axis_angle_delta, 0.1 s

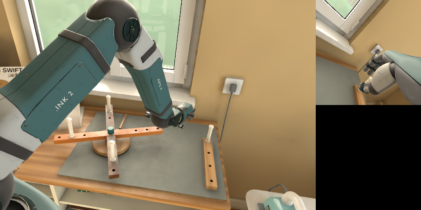R 706 -157 169, 43 -12 -90, 87 -23 44, 32, tips 15 23 124, 24 71 126, 7 70 125. Base. Camera -17 -309 706, 79 30 -54, 40 -91 7

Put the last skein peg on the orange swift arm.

position: 3.3 -4.4 0.0; rotation: -0.02 -0.18 -0.98 2.8; gripper: 3.2; thumb: 0.0 0.0 0.0; index: 0.0 0.0 0.0; middle: 0.0 0.0 0.0
base: 0.0 0.0 0.0
